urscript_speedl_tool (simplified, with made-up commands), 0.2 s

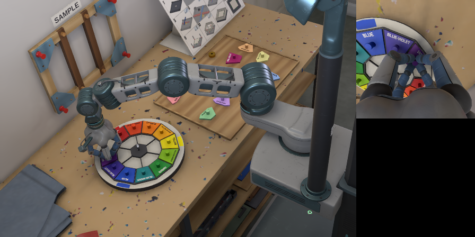R -430 1339 1148, 0 100 0, -32 0 95, 9, tips 0 -15 157, 13 0 156, 0 13 156, -14 0 156. Base. Camera 1388, -9 72 69, 99 13 0

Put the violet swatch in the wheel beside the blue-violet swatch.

speedl(in_tool([0.000, 0.001, 0.026, 0.00, 0.00, 0.00]), a=5)
rq_move(255)
set_thumb([0.000, 0.000, 0.000])
set_index([0.000, 0.000, 0.000])
set_middle([0.000, 0.000, 0.000])
set_ring([0.000, 0.000, 0.000])
set_base([0.000, 0.000, 0.00])
